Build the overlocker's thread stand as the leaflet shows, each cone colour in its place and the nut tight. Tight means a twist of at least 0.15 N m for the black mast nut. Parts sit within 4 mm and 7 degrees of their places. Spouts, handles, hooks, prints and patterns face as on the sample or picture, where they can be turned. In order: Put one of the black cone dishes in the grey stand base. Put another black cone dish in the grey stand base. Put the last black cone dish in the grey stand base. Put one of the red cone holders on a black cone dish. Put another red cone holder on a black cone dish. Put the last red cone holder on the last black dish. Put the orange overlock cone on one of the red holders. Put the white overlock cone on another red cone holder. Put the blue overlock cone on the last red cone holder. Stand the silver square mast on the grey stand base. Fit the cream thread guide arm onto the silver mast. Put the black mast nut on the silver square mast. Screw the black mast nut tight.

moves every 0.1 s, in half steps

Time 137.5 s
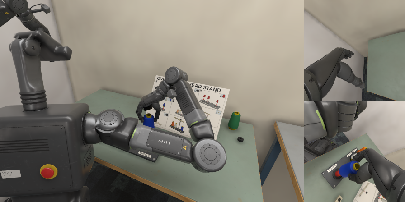C528 R498602399499600500400499508040t515518624i524573625m507573625r490542556l478542551e543596340 L367538465500600500509500400096t515512623i521394624m504394625r487393622l472396602e315535404

hold
hold
R498498499
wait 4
R499498497t501521496i499490498m499490497r499501499
hold
hold
R498508499
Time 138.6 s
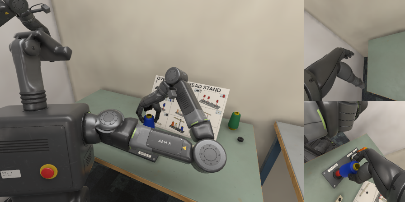C528 R499603399499600500400499508040t515518624i524573625m506573625r489543556l478542551e543596340 L367538465500600500509500400096t515512623i521394624m504394625r487393622l472396602e315535404

R501520498
R501530498
R499536497
R498548499
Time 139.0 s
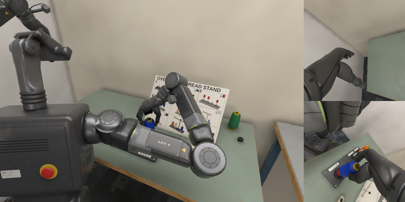C528 R499609399499600500400499508040t515518624i524573625m506573625r489543556l478542551e542597336 L367538465500600500509500400096t515512623i521394624m504394625r487393622l472396602e315535404

R498554499e488512473
R499552497e488512479
R499544497t501516497i499492498m500492498e490512480
R499530497t500505499i500497499m500497499
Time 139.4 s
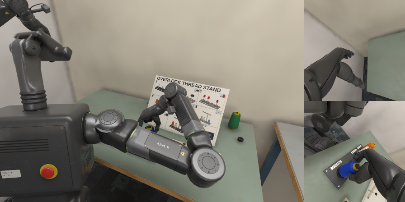C528 R499620399499600500400499508040t515518624i524573625m506573625r489543556l478542551e540599331 L367538465500600500509500400096t515512623i521394624m504394625r487393622l472396602e315535404

R496520499t500499500i500501500m500501500
R498510499t500499500i500502500
Rt500499500i500502500m500502500
Rt500498500i500502500m500502500
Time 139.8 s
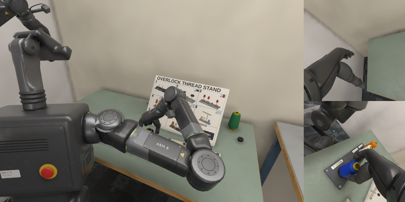C528 R499623399499600500400499508044t515516624i524575625m506575625r489543556l478542551e539600330 L367538464500600500509500400096t515512623i521394624m504394625r487393622l472396602e315535404

Rt500495500i500506500m500506500r500499501l500499501
Rt500494500i500507500m500507500r500499502l500500503
Rt500496500r500498506l500499504
Rr500499504l501497504
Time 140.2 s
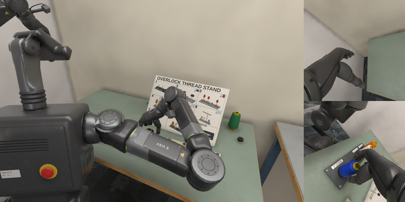C528 R499623399499600500400499508057t514511624i524582625m506582625r490541559l478541554e539600330 L367538464500600500509500400096t515512623i521394624m504394625r487393622l472396602e315535404

R496492499l501498504
R498484499r501498503l501499504
R498476499r501498503l501501503
R499476497501502498500r500499503l501500502
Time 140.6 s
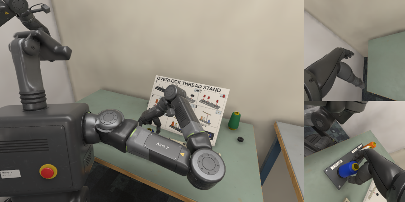C528 R499621399499600500400499508058t514510624i524582625m506583625r490539563l479539559e540599331 L367538464500600500509500400096t515512623i521394624m504394625r487393622l472396602e315535404

R499480497
Rr500501501
R498496499r500501501
Rr500501501
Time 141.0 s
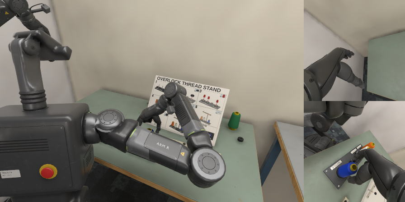C528 R499618399500600500400500509058t514510624i524582625m506583625r490540565l479539560e540599332 L367538465500600500509500400096t515512623i521394624m504394625r487393622l472396602e315535404

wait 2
Rt501498501i499504501m500495498
Rt500491501i496511501m499482489
Rt500484500i494518500m499468472
Rt500482498i494517498m500469461
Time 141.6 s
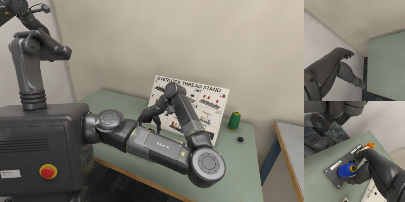C528 R499618399500600500400500509063t515500625i520595627m505562612r490540566l479539560e540599332 L367538464500600500509500400096t515512623i521394624m504394625r487393622l472396602e315535404

Rt501487497i495510497m500482465
Ri498504498m500495480
Ri498502499m501499491
Rt500499500m501499496
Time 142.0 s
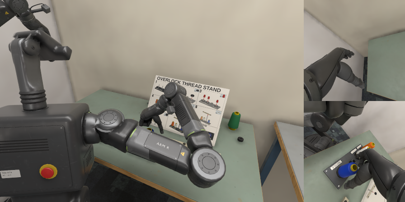C528 R499618399500600500400500509071t515488623i516602625m505545577r490540566l479539560e540599332 L367538464500600500509500400096t515512623i521394624m504394625r487393622l472396602e315535404

hold
Ri500503499
hold
R498496499
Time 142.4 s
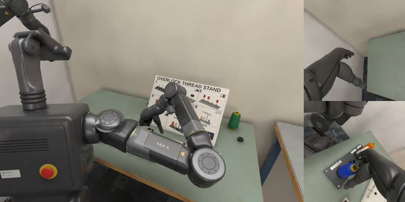C528 R499618399500600500400500509072t515488623i515605624m506544575r490540566l479539560e540599332 L367538464500600500509500400096t515512623i521394624m504394625r487393622l472396602e315535404

R494482504501506498500
R489466513503512497500t500503501i500497501
R472468539506520494500t500508502i500492502e517490537
R455480567509528490500t500511501i500489501e524480561
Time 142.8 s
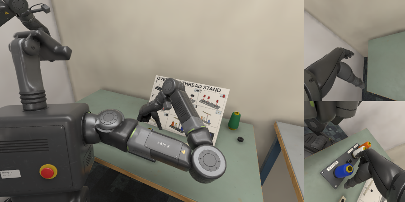C528 R497614402502600502401502517067t515491624i515602625m506544575r490540566l479539560e542597335 L367538464500600500509500400096t515512623i521394624m504394625r487393622l472396602e315535404

R442494588510532489500t500512500i500487500e529468579
R437502595510534489500t500510500i500489500e528466593
R437510597512536489500t500511500i500488500
R439514598513536487500t500513500i500487500
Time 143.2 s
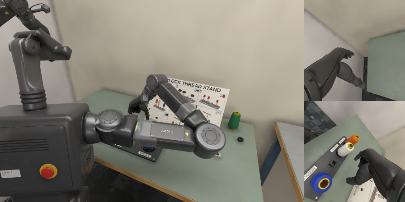C528 R485614422512599507409508540044t515505625i515585625m506544575r490540566l479539560e547590355 L367538465500600500509500400096t515512623i521394624m504394625r487393622l472396602e315534404

R440518600513536487500t500511500i500488500
R445518602513536487500t500510500i500488500
R456520608514536488500t500509500i500495500
R468520610514536488500t500505500
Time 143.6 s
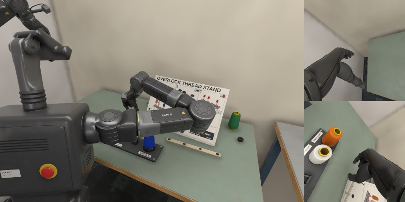C528 R475618443523597510422512562023t515519625i515571625m506543575r490540566l479539560e546584381 L367539465500600500509500400096t515512623i521394624m504394625r487393622l472396602e315535404

R482520614514536488500t500503499i500493499m500500499l500500499
R495520612513536487500t500501500i500498500m500500499l500501500
R510522611513538487500t500502500i500498500
R523522611513538487500t500511498i501492498m500500498r500500499l500500499e461500574
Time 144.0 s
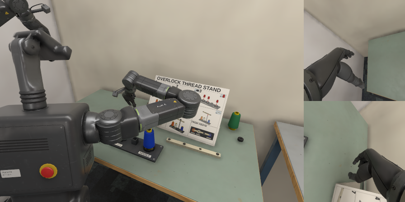C528 R473623466533594511441512580019t516522624i515569625m506543574r490540566l479539559e539584402 L367538465500600500509500400096t515512623i521394624m504394625r487393622l472396602e315534404

R536522609513536485500t500501500i500499500m500500501r500500501l500499500e466500560
R547518606513536485500t499499500i499503500r500500501e465502554
R556518600513536487500i499505501l500500501e468506546
R559520597511536487500e465508548
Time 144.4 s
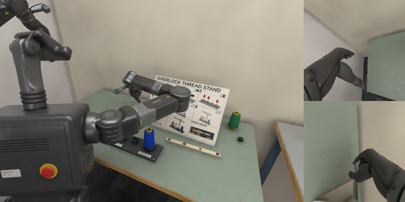C528 R482627488543590508465509593016t515525624i515568625m506543574r490540566l478539560e532584413 L367538465500600500509500400096t515512623i521394624m504394625r487393622l472396602e315535404

R561522598511536485500e460510550
R559524595511536485500e456510551
R553524583511532487500
R545522569510526489500
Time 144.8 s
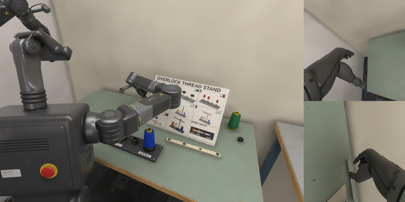C528 R493632507552585502489504599017t515524624i515569625m506543575r490540566l478539560e523586423 L367538465500600500509500400096t515512623i521394624m504394625r487393622l472396602e315535404

R533520547507518492500
R522516528506512494500
R513510513503508497500
R505506504
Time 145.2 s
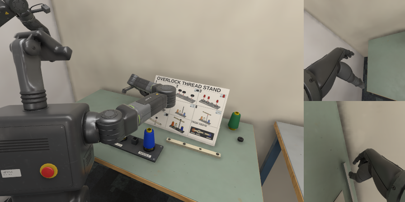C528 R498636515555583500499501600017t515524624i515569625m506543575r490540566l478539560e519588427 L367538465500600500509500400096t515512623i521394624m504394625r487393622l472396602e315535404

R502500501501502498500
hold
hold
hold
